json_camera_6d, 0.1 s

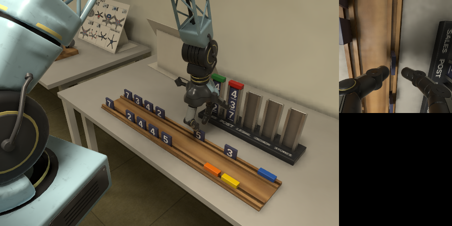R 109 34 999, 8 77 63, 69 -50 52, 22, tips 0 -24 176, 30 125 157, 0 21 178, -30 123 159. Camera 678, 0 -83 -56
{"arm": {"position": [0.109, 0.034, 0.999], "rotation": [-0.718, -0.397, 0.572, 0.691, -0.497, 0.524], "gripper": 0.022, "thumb": [0.000, -0.024, 0.176], "index": [0.030, 0.125, 0.157], "middle": [0.000, 0.021, 0.178], "ring": [-0.030, 0.123, 0.159]}}

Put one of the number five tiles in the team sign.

{"arm": {"position": [0.109, 0.043, 1.004], "rotation": [-0.718, -0.397, 0.571, 0.691, -0.497, 0.524], "gripper": 0.019, "thumb": [0.000, -0.022, 0.176], "index": [0.030, 0.125, 0.156], "middle": [0.000, 0.019, 0.178], "ring": [-0.030, 0.126, 0.156]}}
